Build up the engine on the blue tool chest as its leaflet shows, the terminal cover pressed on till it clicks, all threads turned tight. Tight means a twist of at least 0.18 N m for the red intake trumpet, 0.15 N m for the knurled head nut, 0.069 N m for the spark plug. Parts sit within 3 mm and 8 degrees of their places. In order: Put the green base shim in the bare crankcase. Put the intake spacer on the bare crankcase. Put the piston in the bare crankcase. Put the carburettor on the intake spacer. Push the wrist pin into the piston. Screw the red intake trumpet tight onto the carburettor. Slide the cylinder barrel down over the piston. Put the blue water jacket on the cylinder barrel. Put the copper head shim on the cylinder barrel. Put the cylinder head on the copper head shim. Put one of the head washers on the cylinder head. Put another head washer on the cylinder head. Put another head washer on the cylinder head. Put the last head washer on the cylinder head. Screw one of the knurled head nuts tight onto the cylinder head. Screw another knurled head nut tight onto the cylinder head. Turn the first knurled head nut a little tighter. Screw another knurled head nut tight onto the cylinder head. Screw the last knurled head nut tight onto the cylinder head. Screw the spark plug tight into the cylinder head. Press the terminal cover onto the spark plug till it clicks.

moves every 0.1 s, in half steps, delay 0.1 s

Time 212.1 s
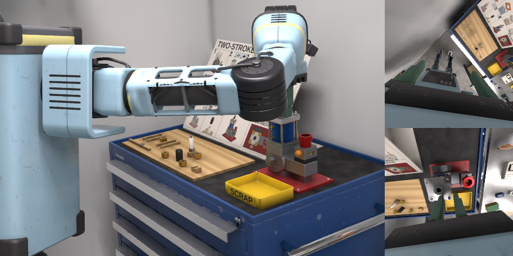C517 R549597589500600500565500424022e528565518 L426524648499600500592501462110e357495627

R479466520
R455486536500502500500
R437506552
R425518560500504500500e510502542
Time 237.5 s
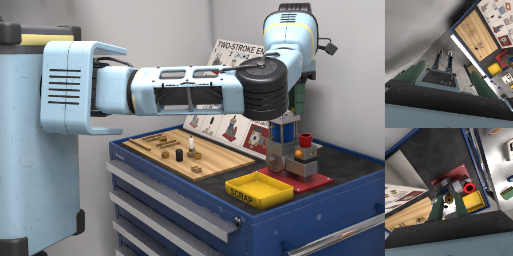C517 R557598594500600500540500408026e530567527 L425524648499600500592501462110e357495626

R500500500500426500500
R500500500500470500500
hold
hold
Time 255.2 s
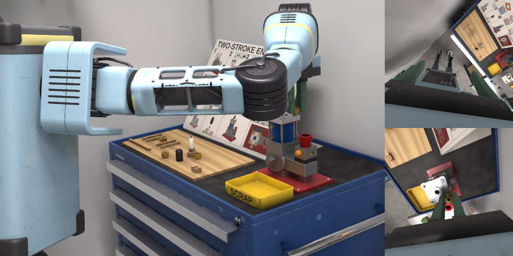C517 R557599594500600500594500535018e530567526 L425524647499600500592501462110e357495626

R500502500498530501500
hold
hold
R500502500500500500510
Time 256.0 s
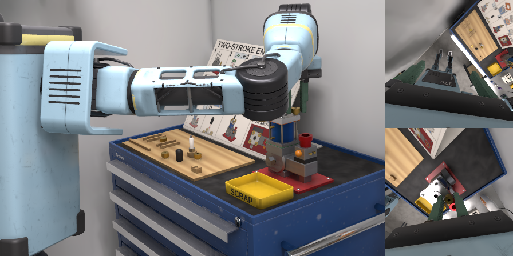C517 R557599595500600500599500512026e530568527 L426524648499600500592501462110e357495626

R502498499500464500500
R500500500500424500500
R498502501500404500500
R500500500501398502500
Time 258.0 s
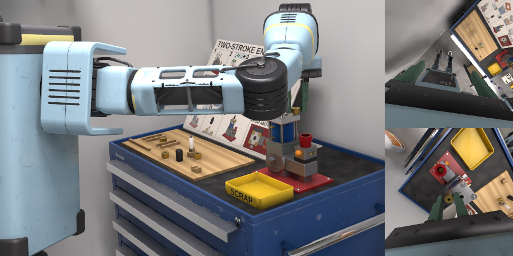C517 R557599594500600500400500494026e530567527 L425524648499600500592501462110e357495626

R500500500500500500483
hold
hold
hold
R500500500500518500500
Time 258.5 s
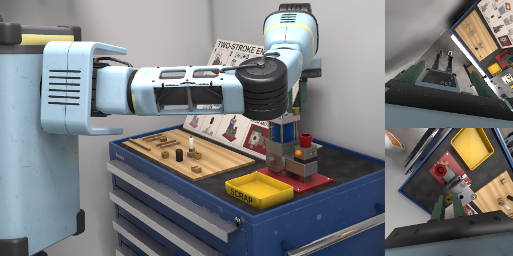C517 R557599594500600500400500494018e530567527 L425524648499600500592501462110e357495626

R500500500500558500500
R500500500500592500500
R500500500500606500500
R500500500500608500500
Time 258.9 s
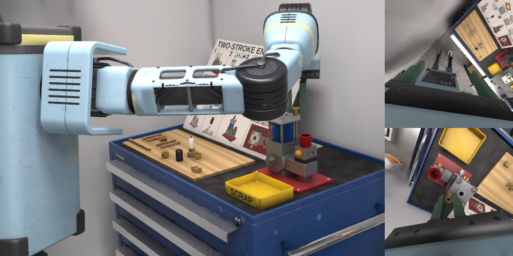C517 R557599594500600500405500532018e530567527 L426524648499600500592501462110e357495626

R500500500500608500500
R500500500500608500500
R500500500500608500500
R500500500500608500500
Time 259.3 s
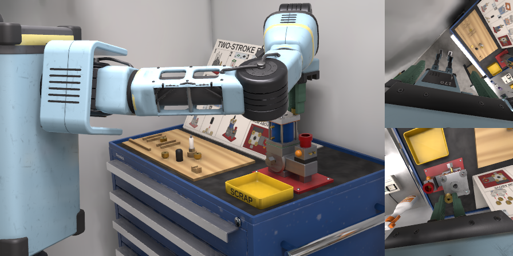C517 R558599594500600500458500591018e530568527 L425524648499600500592501462110e357495626

R500500500500608500500e501496502
R500500500500608500500
R500500500500608500500
R501500502500608500500
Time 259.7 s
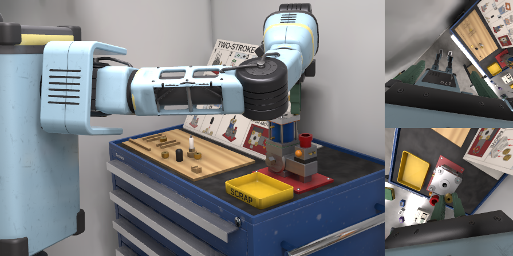C517 R558599594500600500537500593018e530567526 L425524647499600500592501462110e356495626

R501500502500606500500
R501500502500590500500
R501500502500550500500
hold
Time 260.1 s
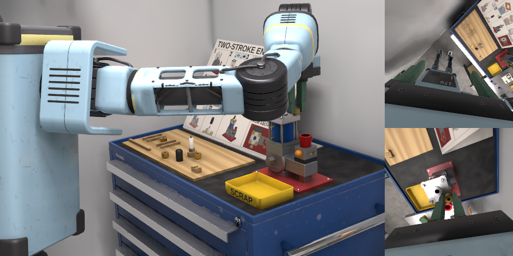C517 R557599594500600500591500542018e530567526 L425524647499600500592501462110e357495626

hold
hold
R501500502500500500510
R501500502500500500509
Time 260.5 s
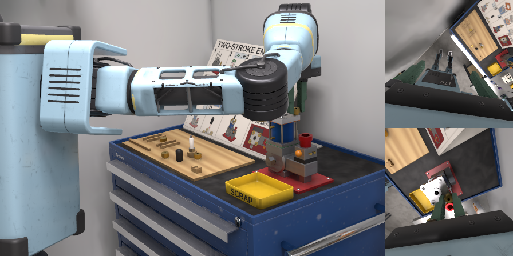C517 R557599594500600500594500535018e530567527 L425524647499600500592501462110e357495626

hold
hold
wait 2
R500480500
R498462501500496500500
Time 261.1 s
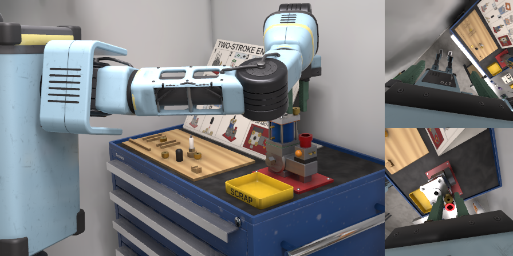C517 R558599594500600500594500535027e530568527 L425524647499600500592501462110e357495626

R488458508500484500500e504492516
R474468515500468500500e504490516
R461484524500446500500
R450500530500430500500
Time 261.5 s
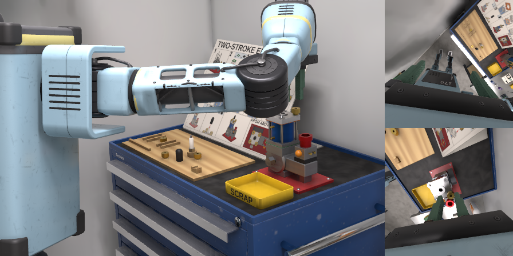C517 R555591596500600500589500546027e531566530 L426524648499600500592501462110e357495627

R445508533501424502500
R445508533501424502500
R445510533500424500500
R445512533500424500500
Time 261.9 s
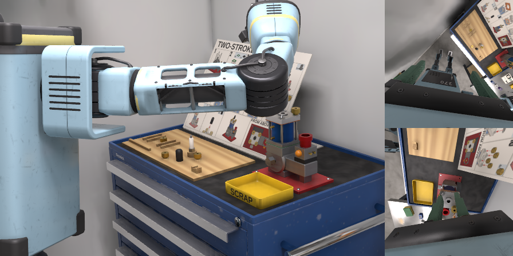C517 R543591603500600500551500586027e531567533 L425524648499600500592501462110e357495626

R447514532500424500500
R447518532501424502500
R448524531501424502500
R450526530500424500500
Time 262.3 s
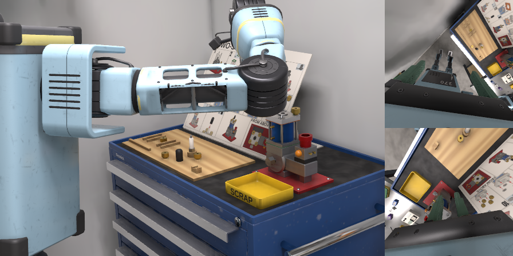C517 R532595610500600500495500600027e532569538 L425524648499600500592501462110e357495626

R452530529500424500500e501506524
R452534529501424502500
R453534526501424502500
R454534528500424500500
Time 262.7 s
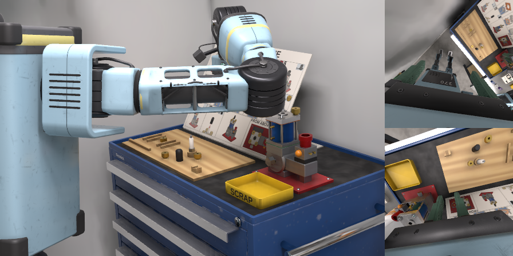C517 R521601616500600500441500581027e532571544 L425524648499600500592501462110e357495627

R454534528500424500500
R452534529503426501500
R451534527503424501500
R453534526500424500500
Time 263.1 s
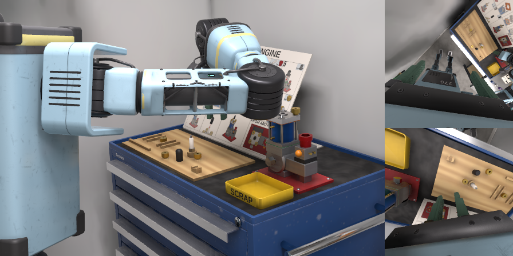C517 R510609622500600500407500536027e531575551 L425524648499600500592501462110e357495626

R457532526500428500500
R458530524500434500500
R469524518500452500500
R481522512501470502500e497502513
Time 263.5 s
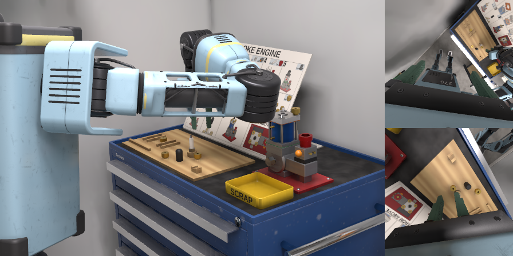C517 R501616628500600500402500482027e530579559 L425524648499600500592501462110e357495627

R491522505501486502500
R498520501500496500500
R500512500
R500504500
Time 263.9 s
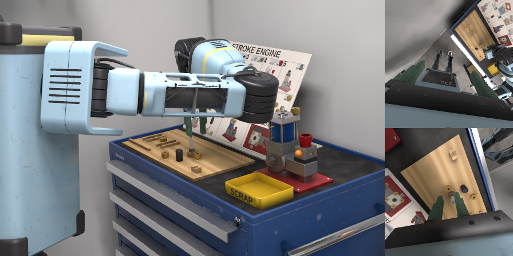C517 R498621629500600500405500468027e529580561 L426524647499600500592501462110e357495627

hold
hold
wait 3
R502516499502500499500
R502532499504500498500
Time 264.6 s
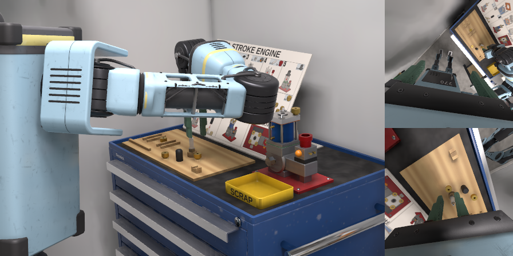C517 R498621629500600500405500469027e529580560 L425524648499600500592501462110e357495627

R501544497
R501548497
R502544499
R501536502
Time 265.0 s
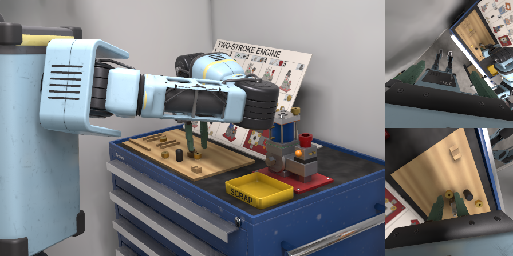C517 R498631629500600501405501469027e529583558 L426524648499600500592501462110e357495627

R501524502
R500516500
hold
hold
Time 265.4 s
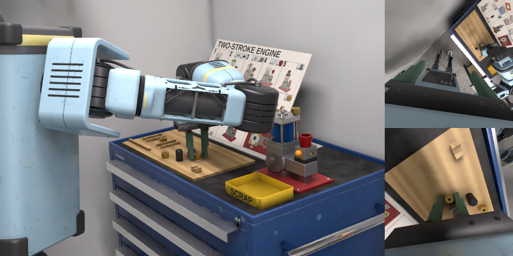C517 R499636629500600501405501468027e529585558 L425524648499600500592501462110e357495627

R500500500500500500481
hold
hold
hold
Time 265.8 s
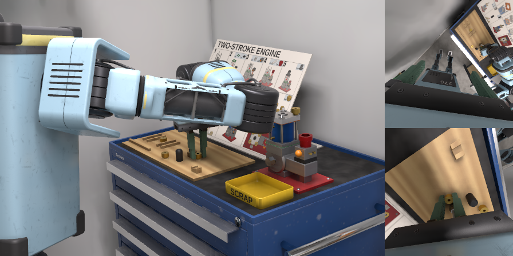C517 R499636629500600501405501468019e529585558 L425524648499600500592501462110e357495627

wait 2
R500480500
R500458500
R500432500500498500500
R503416496499494498500
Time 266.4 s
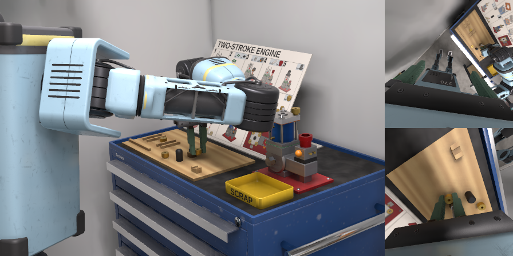C517 R499631629501600501405501469019e529584558 L426524648499600500592501462110e357495627

R518412486499474498500
R533420477500452500500
R543438469498438501500
R548456467500430500500
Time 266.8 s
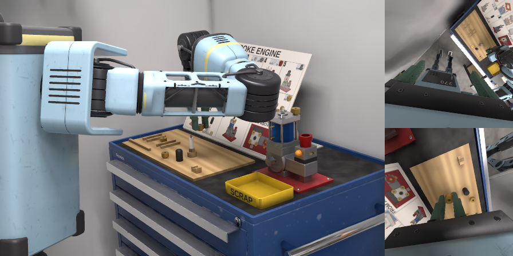C517 R502613626501600502413502451019e530577556 L425524648499600500592501462110e357495627

R550466466500426500500
R549468464500426500500
R549468464499426498500
R549468464499426498500
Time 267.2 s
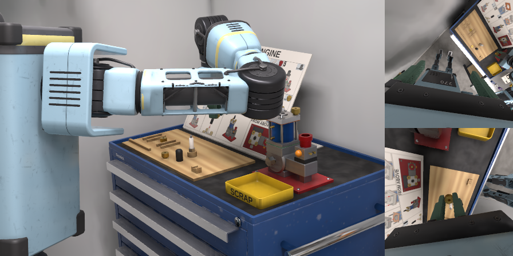C517 R513605619500600502451502413019e532573547 L426524648499600500592501462110e357495627

R549468464499426498500
R552468465500426500500
R550470466500426500500
R549470464499426498500
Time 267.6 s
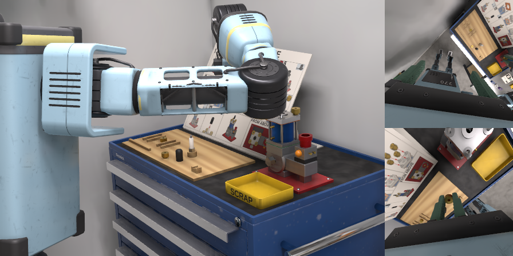C517 R524598611500600501504501400019e532570539 L425524648499600500592501462110e357495627

R551472463499424498500
R551474463499426498500
R549480464499430498500
R545486468499436498500
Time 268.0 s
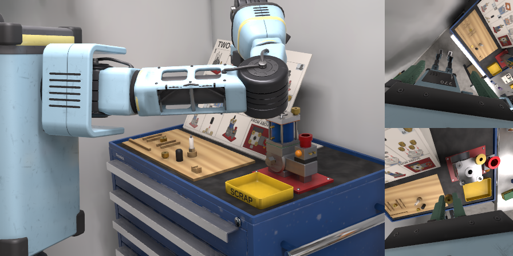C517 R534592603500600501557501418019e531568532 L425524648499600500592501462110e357495627

R533500477499454498500
R520512486500472500500
R508520494
R502522499500496500500
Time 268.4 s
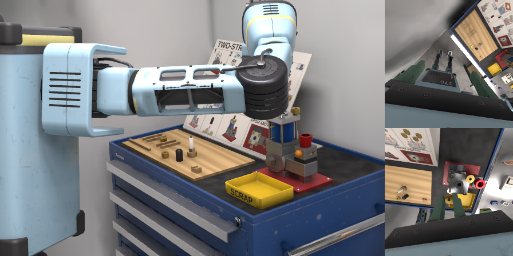C517 R542591598500600501582500443019e530567528 L426524648499600500592501462110e357495627

R500514500
hold
hold
hold
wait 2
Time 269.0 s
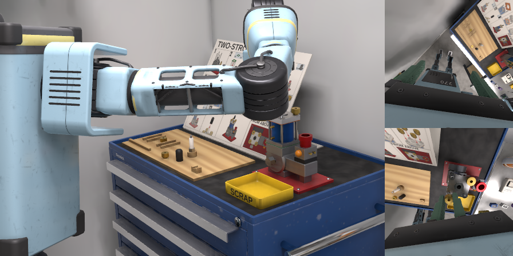C517 R542594597500600501583500444019e530567526 L425524648499600500592501462110e357495627

R500502500
R501506502
R501508502
R501510502498502501500
R500510500
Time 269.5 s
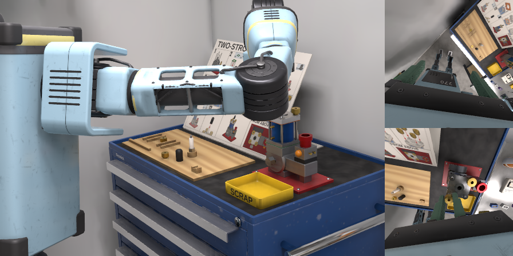C517 R542595598500600501583500444019e530567526 L425524648499600500592501462110e357495627

R500508500
R500506500
R500506500
R500506500
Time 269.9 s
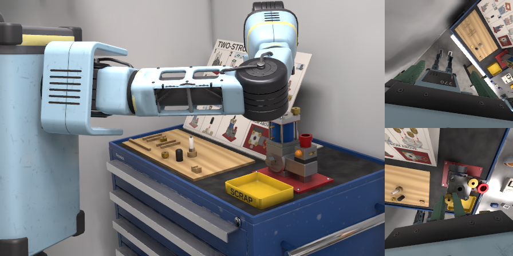C517 R542597598500600500582500443019e530567526 L425524648499600500592501462110e357495627

R500506500
R500504500
hold
hold
R500504500500546500500
